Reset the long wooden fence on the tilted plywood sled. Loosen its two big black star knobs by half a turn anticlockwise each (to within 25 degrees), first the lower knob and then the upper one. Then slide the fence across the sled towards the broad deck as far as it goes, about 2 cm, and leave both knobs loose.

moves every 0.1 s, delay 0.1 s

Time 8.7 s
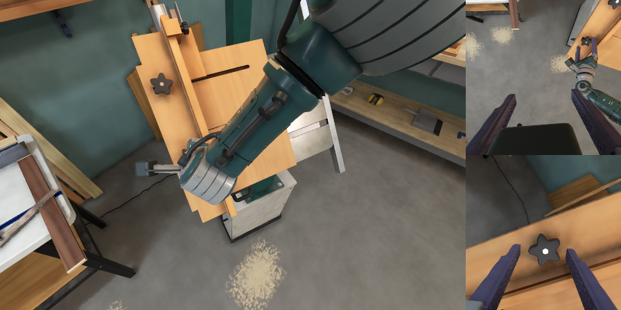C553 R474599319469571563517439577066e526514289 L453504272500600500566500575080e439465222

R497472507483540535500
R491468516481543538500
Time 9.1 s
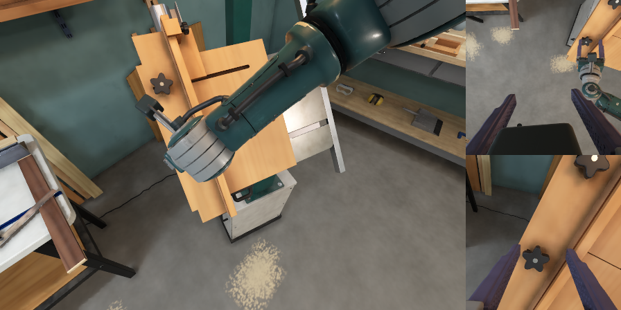C553 R472587323469571563578481560066e533512295 L453504272500600500566500575080e439465222

R485465532481544540500
R484465532481544540500
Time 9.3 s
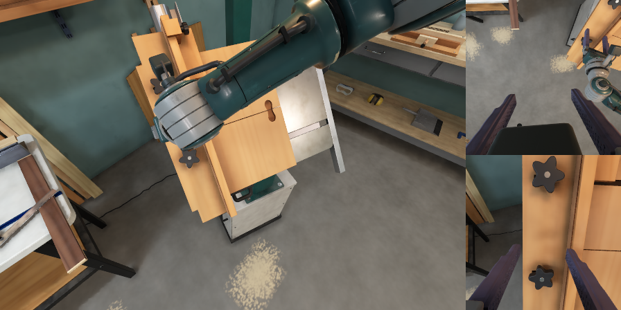C553 R468579331469571563595518526066e535509298 L453504272500600500566500575080e439465222

R485467531481544540500
R486470529481544539500
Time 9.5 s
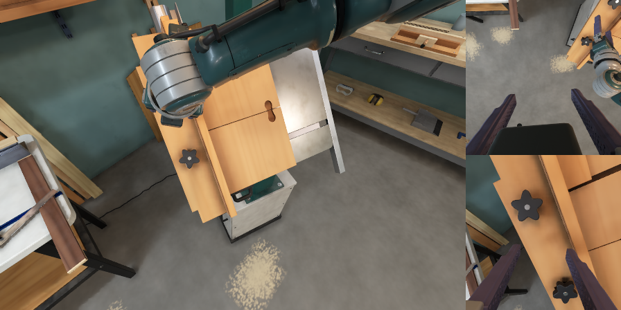C553 R466574336469571563592540501066e536509299 L453504272500600500566500575080e439465222

R487479526481544539500
R488489523481543539500
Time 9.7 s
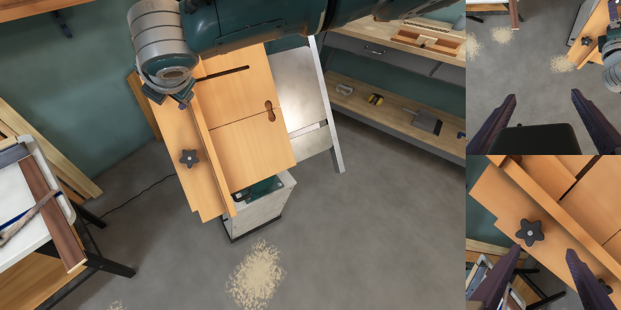C553 R463567343469571563566564461066e534509298 L453504272500600500566500575080e439465222

R490501520483540535500
R492508518486534530494
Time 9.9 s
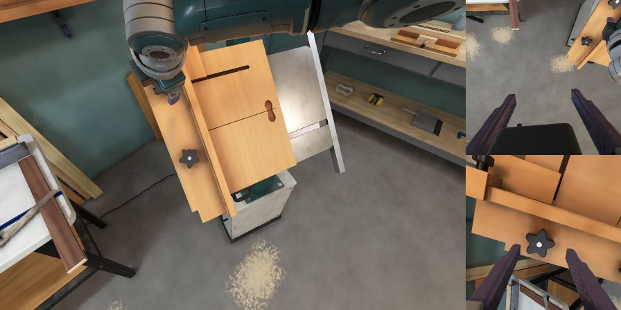C553 R461567346469571563541570442066e533510297 L453504272500600500566500575080e439465222

R494511513490523521500
R496510509494514513469
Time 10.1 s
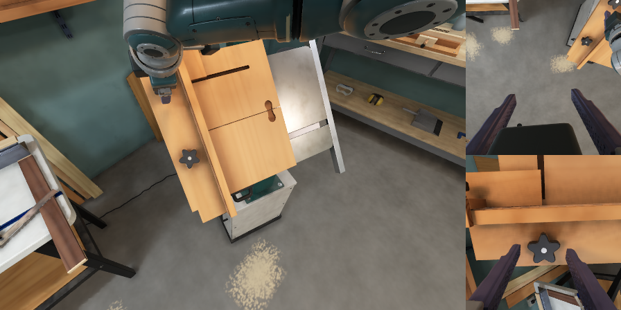C553 R459569349469571563513569429065e529511295 L453504272500600500566500575080e439465222

R497505504
R499502502500502501500
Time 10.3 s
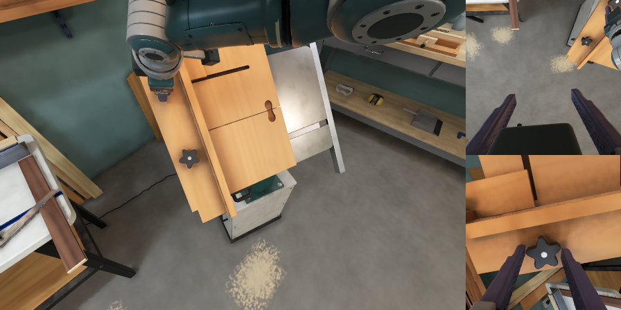C553 R459570351469571563502567426048e527511293 L453504272500600500566500575080e439465222

hold
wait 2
R500501500503494495500
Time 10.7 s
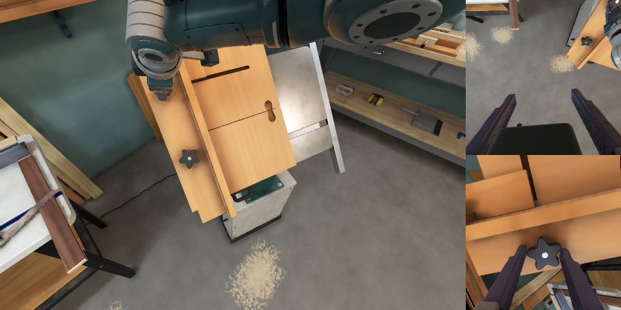C553 R459570351469571563502567426048e526511293 L453504272500600500566500575080e439466222

R500501499506487489500
R499501499511476479500
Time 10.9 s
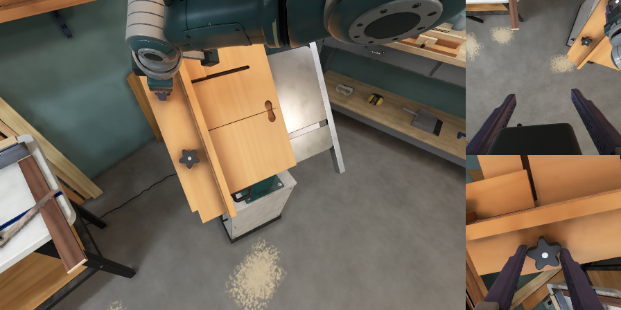C553 R459570351469571563505568426048e526511293 L453504272500600500566500575080e439466222

R499501499515466470500
R499501499518460465500
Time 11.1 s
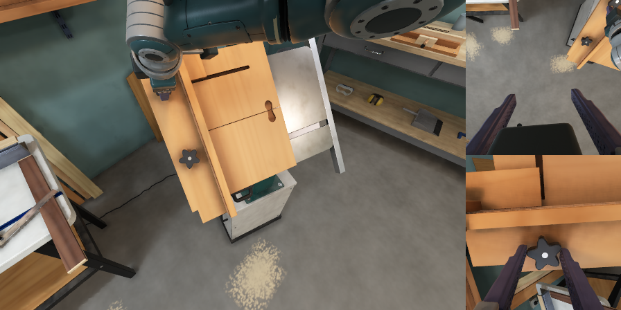C553 R459570351469571563523570433048e526510294 L453504272500600500566500575080e439465222

R499501499519458463500
R499501499519457462500
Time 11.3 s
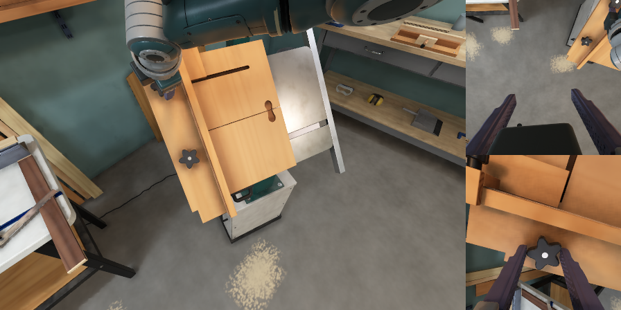C553 R459570351469571563556567452048e526508296 L453504272500600500566500575080e439465222

R499501499519457463500
R499501499519457463500
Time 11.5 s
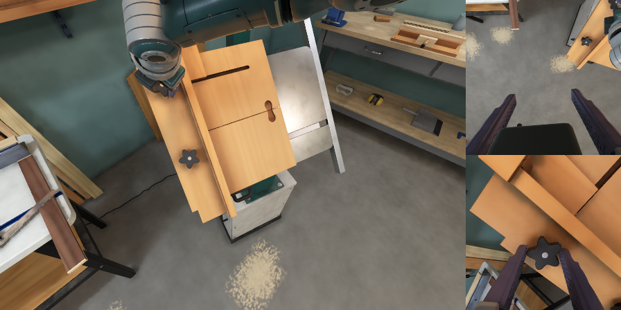C553 R458570351469571563583553480048e525506297 L453504272500600500566500575080e439465222

R499501499519457462500
R499501499519457462500
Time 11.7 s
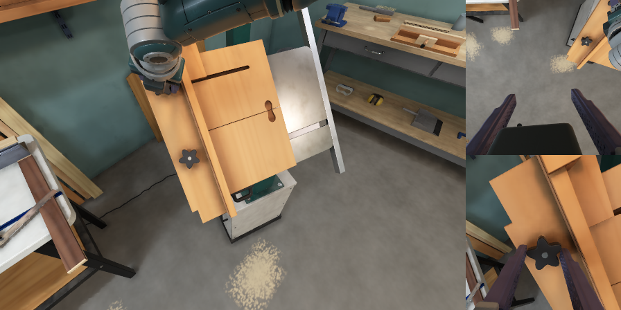C553 R458571351470571564595530512048e525504298 L453504272500600500566500575080e439465222

R499501499519457463500
R499501499518457463500
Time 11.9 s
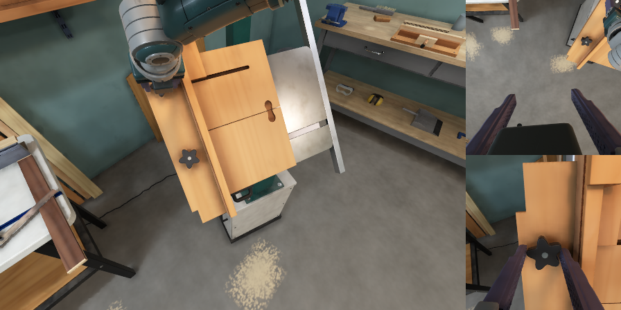C553 R458571351470571564591501542048e524502299 L453504272500600500566500575080e439465222

R500501499518457463500
R500501499517459464500
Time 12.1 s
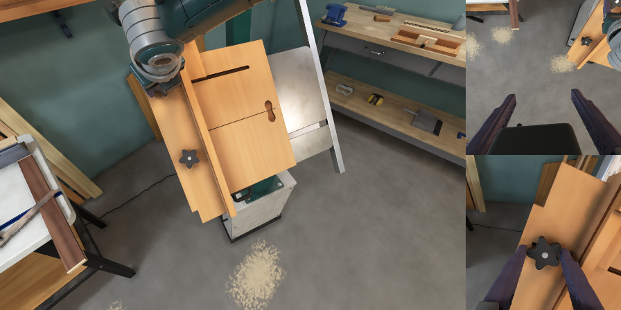C553 R459571351470571564564466568048e523499301 L453504272500600500566500575080e439465222

R500501499516463468500
R499501499511472476500
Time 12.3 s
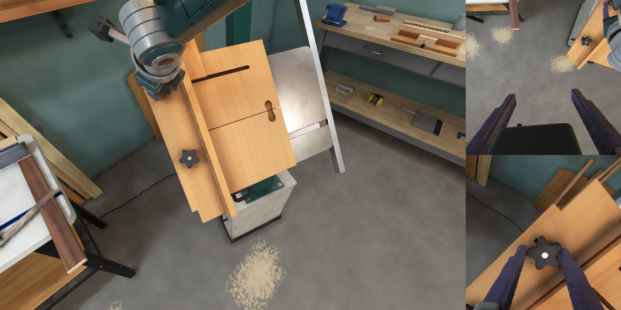C553 R459571351470571564541449576048e522498301 L453504272500600500566500575080e439465222

R499501499507482484518
R499501499504489491500
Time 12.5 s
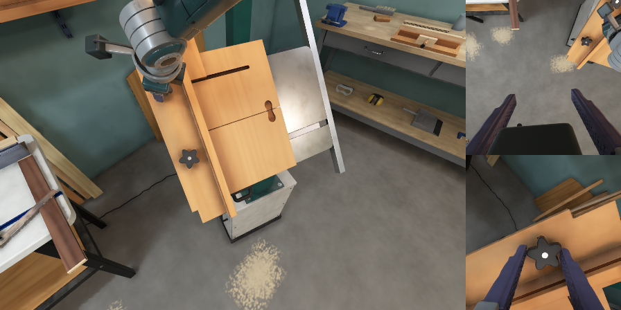C553 R459571351470571564514437576048e522497302 L453504272500600500566500575080e439465222

hold
R500500500500498499500
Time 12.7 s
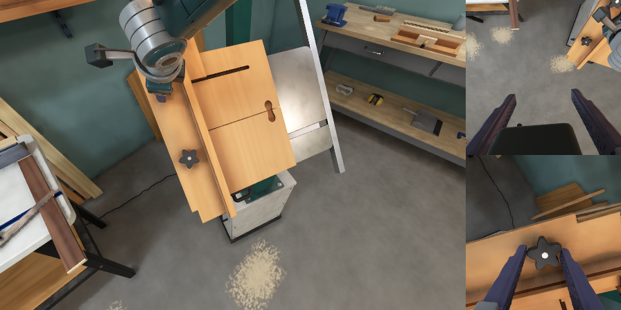C553 R459571350469571564501433575056e521497302 L453504272500600500566500575080e439466222

hold
hold
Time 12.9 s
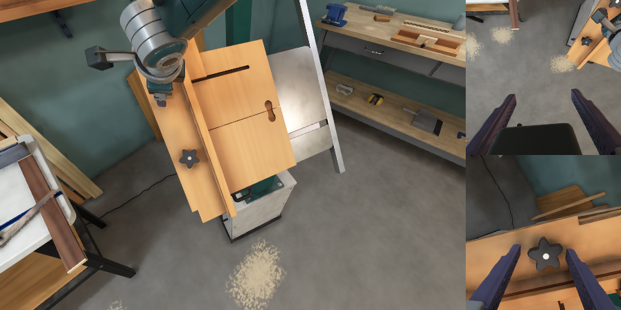C553 R459571350469571563500433575066e522496302 L453504272500600500566500575080e439465222

hold
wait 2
R503494495499503502500e503493506
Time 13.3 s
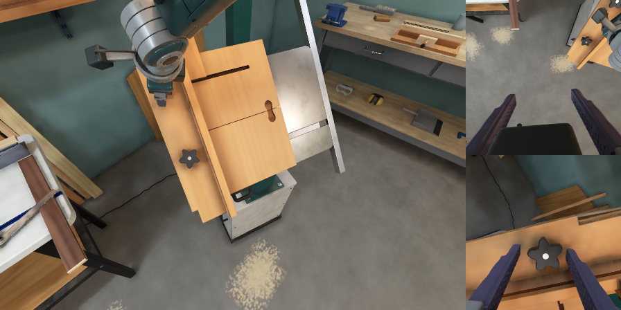C553 R459571350469571563501434575066e522496302 L453504272500600500566500575080e439465222

R506489488496507504494
R512490481490515510500
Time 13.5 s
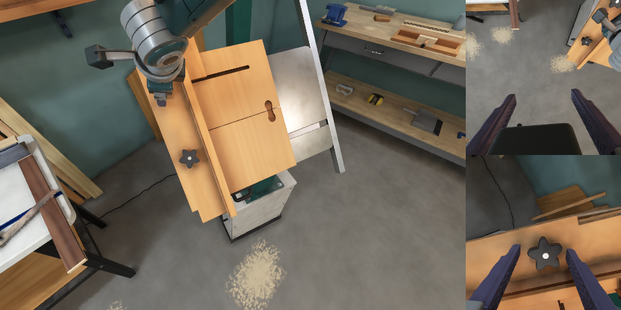C553 R459570349469571563504434575066e523494304 L453504272500600500566500575080e439466222

R518498477484524516488
R530510477479534522500
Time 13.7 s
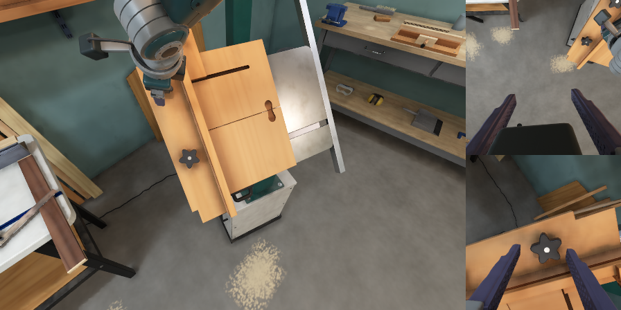C553 R461568346470573562513439578066e525493305 L453504272500600500566500575080e439465222

R538520479476541525489
R541527485475545525500
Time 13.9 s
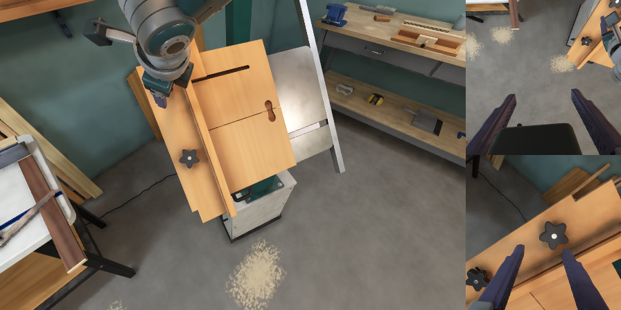C553 R468570340473578556546459579049e534496307 L453504272500600500566500575080e439465222

R533529492477542522494
R520527500483533516500
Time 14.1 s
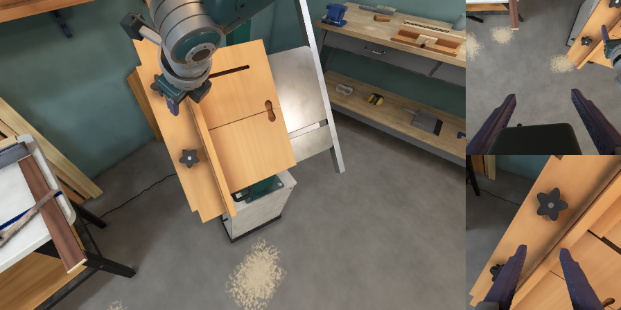C553 R476576337476583550574482565043e540498307 L453504272500600500566500575080e439465222

R507523507489521509490
R498517509495510504500
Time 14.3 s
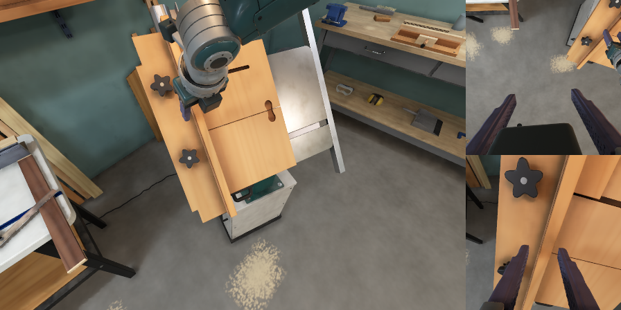C553 R480581338477586546587497549037e540501306 L453504272500600500566500575080e439465222

R496512509498504501467
R497507505
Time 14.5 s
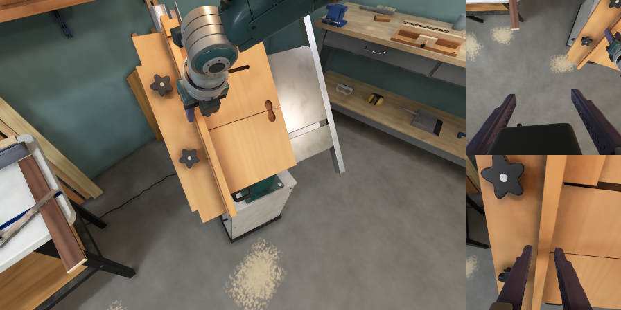C553 R479584339478587545590500544032e538501305 L453504272500600500566500575080e439465222

hold
hold
